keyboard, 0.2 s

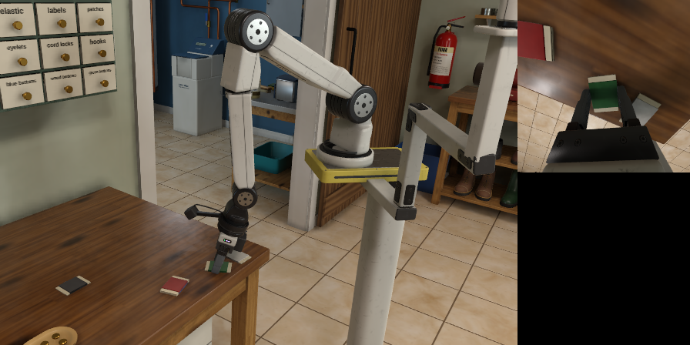R -68 607 959, -30 95 1, 4 0 100, 39. Camera 1401, 2 37 93, 100 -5 0

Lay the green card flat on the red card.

> r4 i1 q1 x9
